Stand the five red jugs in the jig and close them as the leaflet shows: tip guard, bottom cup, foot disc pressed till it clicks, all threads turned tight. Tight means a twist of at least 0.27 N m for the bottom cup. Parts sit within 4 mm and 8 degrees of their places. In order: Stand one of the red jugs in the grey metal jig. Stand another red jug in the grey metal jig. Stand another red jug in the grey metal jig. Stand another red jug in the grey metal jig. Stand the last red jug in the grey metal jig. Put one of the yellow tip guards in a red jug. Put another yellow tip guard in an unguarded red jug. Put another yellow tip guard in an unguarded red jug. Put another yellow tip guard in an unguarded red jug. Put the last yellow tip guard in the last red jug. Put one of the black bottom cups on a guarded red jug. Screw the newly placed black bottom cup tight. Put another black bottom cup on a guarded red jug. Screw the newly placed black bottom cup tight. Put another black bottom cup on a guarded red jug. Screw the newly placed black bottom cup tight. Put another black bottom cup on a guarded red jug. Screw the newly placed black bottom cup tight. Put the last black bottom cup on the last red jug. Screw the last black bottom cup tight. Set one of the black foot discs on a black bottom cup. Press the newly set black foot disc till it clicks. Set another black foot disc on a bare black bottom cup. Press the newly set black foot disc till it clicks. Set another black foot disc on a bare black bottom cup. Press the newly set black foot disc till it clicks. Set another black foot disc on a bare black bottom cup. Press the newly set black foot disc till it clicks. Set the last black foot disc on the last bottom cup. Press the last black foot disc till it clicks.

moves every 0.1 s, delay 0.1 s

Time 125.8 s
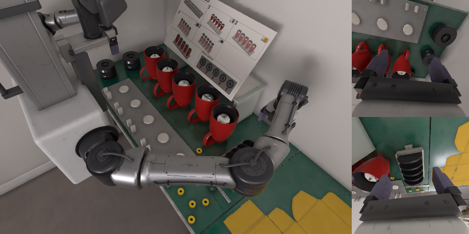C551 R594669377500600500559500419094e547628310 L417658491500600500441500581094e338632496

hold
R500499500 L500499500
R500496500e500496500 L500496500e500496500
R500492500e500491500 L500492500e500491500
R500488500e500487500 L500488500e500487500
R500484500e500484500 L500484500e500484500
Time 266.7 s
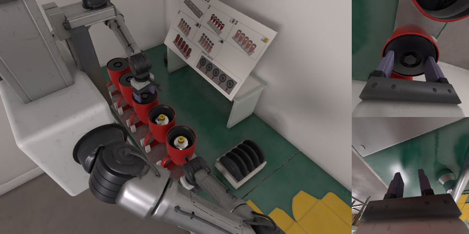C551 R518724336500600500588500547036e551642271 L463682431500600500430500429070e416598486

L500498500501499501500
L500497500501493500500
L500498500500488500500e500498500
L500503500500490500500
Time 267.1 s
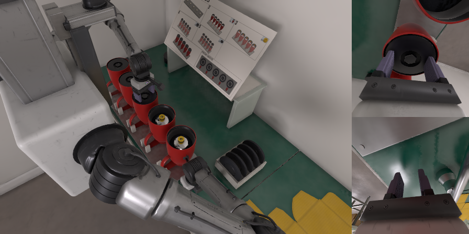C551 R518724336500600500588500547036e551642270 L463681431500600500437500422070e416598486

L500507500
L500508500500502500500
L499510500500505500500
L500510500500507500500
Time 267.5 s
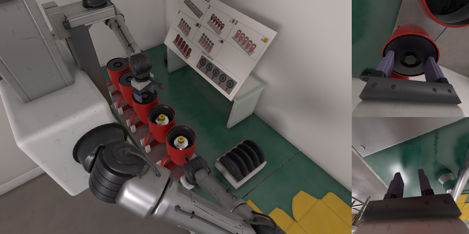C551 R518724336500600500588500547036e551642271 L463682431500600500437500422070e417598486

L500510500501507501500
L500510500501506501500
L500510500500506500500
L500510500500504500500
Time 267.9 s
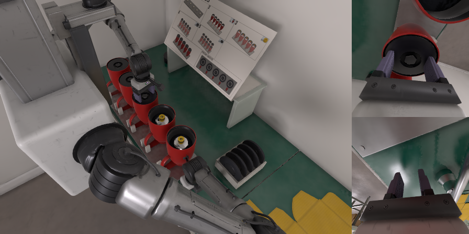C551 R518725336500600500588500547036e551642271 L463682431500600500430500428070e417598486

hold
hold
L500503500
L500498500501499500500
L500497500501488500500
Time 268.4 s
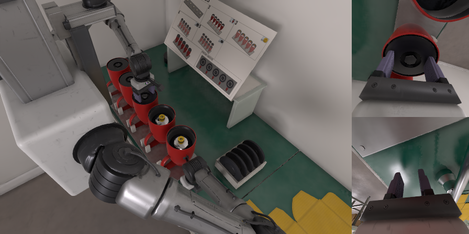C551 R518724336500600500588500547036e551642270 L463682431500600500430500429070e417598486

L500497500500476500500
L500499500500466500500
L500500500500461500500
L500500500500459500500e497505501
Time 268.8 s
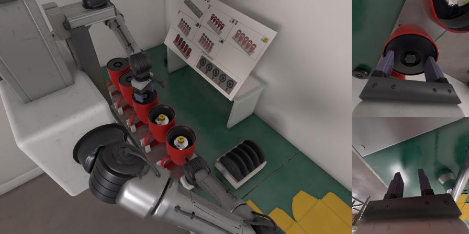C551 R518724336500600500588500547036e551642271 L463681431500600500455500411070e416599487

L499500500500459500500
L500500500500463500500
L500501500500469500500
L500505500500482500500
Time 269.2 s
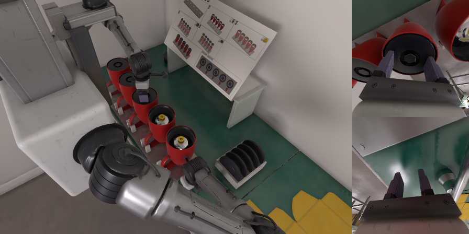C551 R518724336500600500588500547036e551642271 L463681431500600500512500401070e414602487

L500507500
L500505500500506500500
L500505500500516500500
L500505500500526501500
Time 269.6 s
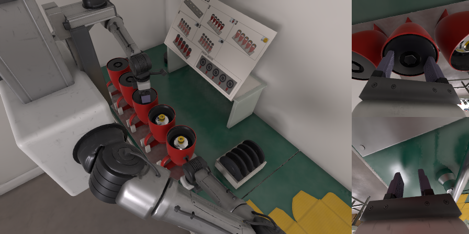C551 R518724336500600500588500547036e551642271 L463682431500600500522500402070e414603487

L500505500500532501500e506494499
L500506500500536501500e508493498
L499506500500536501500e507495498
L499507500500531501500e506496499
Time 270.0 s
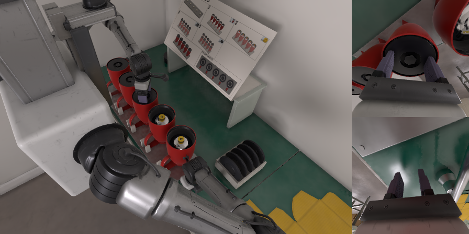C551 R518724336500600500588500547036e551642270 L463682431500600500476500403070e416600487

L498508500501524501500
L498508499501519501500
L498509500501515501500
L496510500501512501500
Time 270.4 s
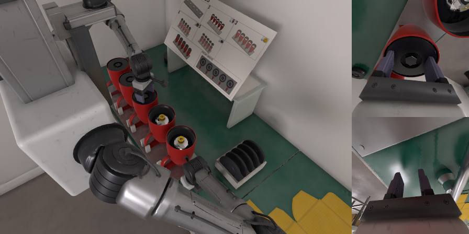C551 R518724336500600500588500547036e551642270 L464682431500600500450500413071e417598486

L496510500501511501500
L496510500501510501500
L496510500501509501500
L496510500501509501500
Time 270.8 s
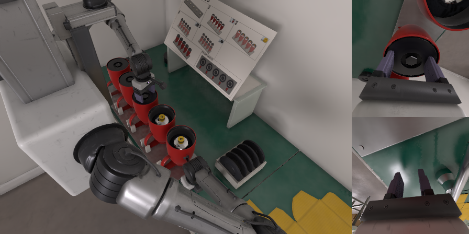C551 R518724336500600500588500547036e551642271 L464682431500600500439500421071e417598486

L496510500501509501500
L496510500501509501500
L496510500501508501500
L496510500501506501500
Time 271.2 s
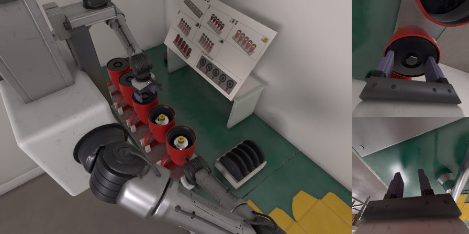C551 R518724336500600500588500547036e551642271 L464682431500600500432500427071e418597486

hold
hold
L496504500
L496498500501502501500
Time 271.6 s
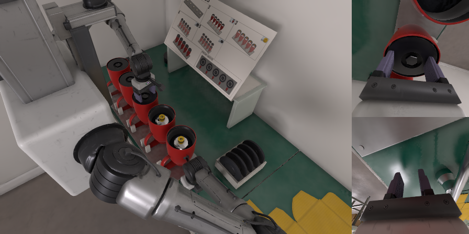C551 R518724336500600500588500547036e551642271 L464682431500600500430500428071e418597486

L497497500501493501500
L499498500500484500500
L500500500500479500500
L500500500500477500500
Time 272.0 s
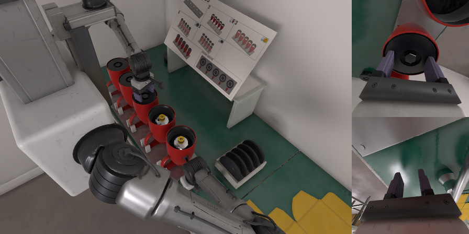C551 R518724336500600500588500547036e551642270 L463681431500600500442500418070e417597486

L500500500500477500500
L500501500500479500500
L500504500500487500500
L500507500500497500500
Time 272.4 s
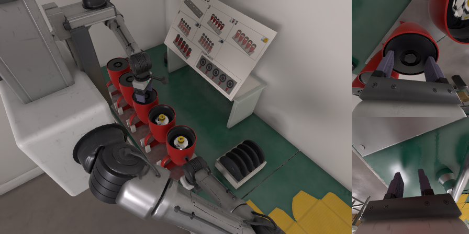C551 R518724336500600500588500547036e551642270 L463682431500600500471500404070e415599487

L500506500500510500500
L500506500500520500500e506498498
L499507499500522501500e508495498
L498507499501519501500e507500498
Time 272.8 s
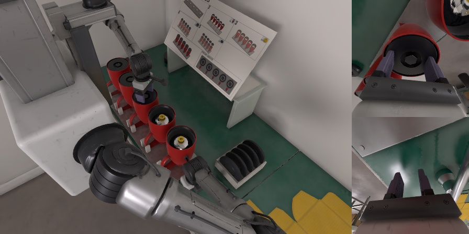C551 R518724336500600500588500547036e551642271 L463682431500600500453500412071e417598486

L498508499501515501500e506502499
L497509499500512501500
L497510499501510501500
L497510499501509501500
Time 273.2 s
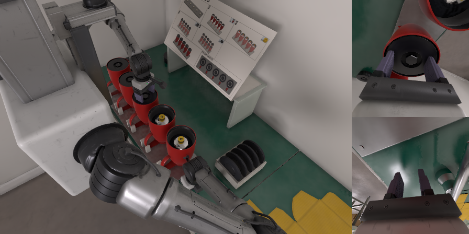C551 R518724336500600500588500547036e551642271 L464682431500600500441500419070e417598486

L497510499501508501500
L496510499501507501500
L496510500501507501500
L496510500501507501500
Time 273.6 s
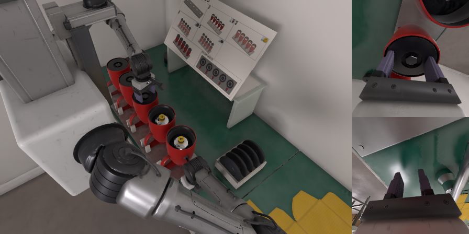C551 R518724336500600500588500547036e551642271 L464682431500600500435500424070e418597486

L496510500501508501500
L496510500501508501500
hold
hold
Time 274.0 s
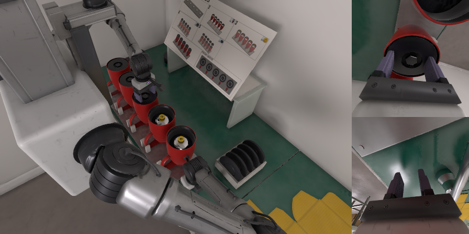C551 R518724336500600500588500547036e551642271 L464682431500600500430500428071e418597486

L496507500
L496502500
L496492500
L496483502501501501500
L497479512501493501500
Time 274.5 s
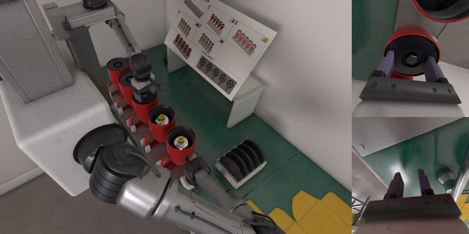C551 R518724336500600500588500547036e551642271 L463680431500600500429500429070e416594486

L495482525502483501460
L491489542503471502460e454511506
L488496555505462503460e449518506
L486499561506457503460
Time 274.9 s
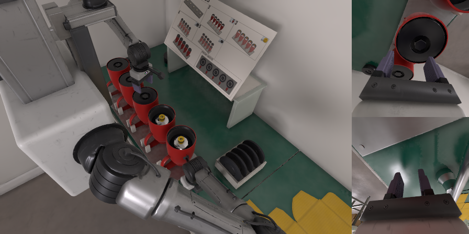C551 R518724336500600500588500547036e551642270 L460674444497600503455501411064e399596488

L486500563507456502468e456513500
L486501564508456501500e463516498
L485503563509456501500e472511497
L485505562509456500500e480506497
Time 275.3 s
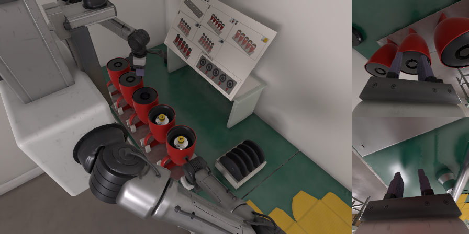C551 R518724336500600500588500547036e551643270 L454674471490599509517510402029e383601487

L485508562510456499500e485505498
L484512561511456498500
L484518559512456498500
L484523556513456497500
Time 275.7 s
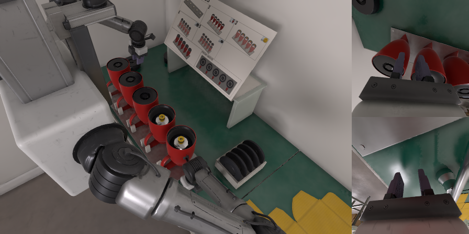C551 R518724336500600500588500547036e551642271 L448677494485598513567520429028e378603486

L484528554513457496500e504516502
L484533552514458496500
L483537550514457495500
L484538549515458494500
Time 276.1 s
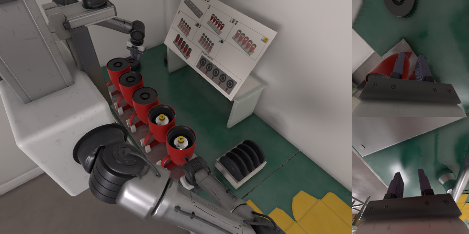C551 R518724336500600500588500547036e551642270 L440690519478596519597523495028e381611487

L484538549516459494500
L485537547516461494500
L486534542515464494500e528519501
L490525531512473495500e523516500
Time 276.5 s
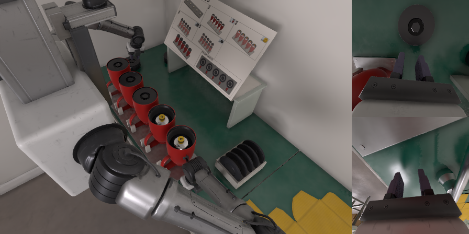C551 R518724336500600500588500547036e551642271 L432706539472593525583510555028e391619488

L494515521508483496500
L498508510504492498500
hold
L501501500
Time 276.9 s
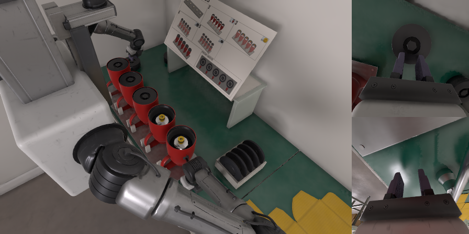C551 R518724336500600500588500547036e551642271 L429711547471592527569501572028e395623488

hold
hold
hold
L497502502500496500500
L494505505500491500500
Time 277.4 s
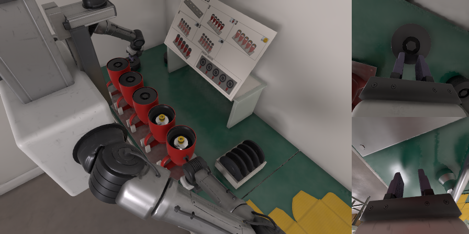C551 R518724336500600500588500547036e551642271 L430711547471592527569501572028e395623488

L489510509500484500500
L485514512500478500500
L484515512500478500500
L488513509501483500500
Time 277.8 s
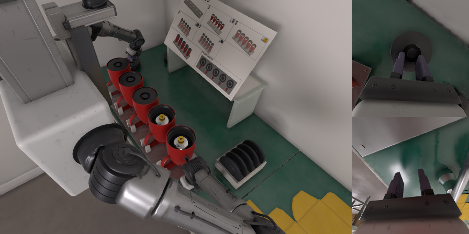C551 R518724336500600500588500547036e551642271 L424716551464592519548501588028e403631486

L493511505501491500500
L498509502500497500500
L500506501
L500506500500500500472
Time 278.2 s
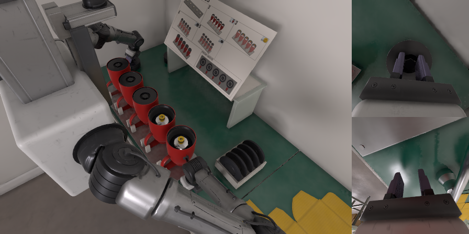C551 R518724336500600500588500547036e551642271 L422720553463592514537501593028e407636484

hold
hold
L500502499
hold
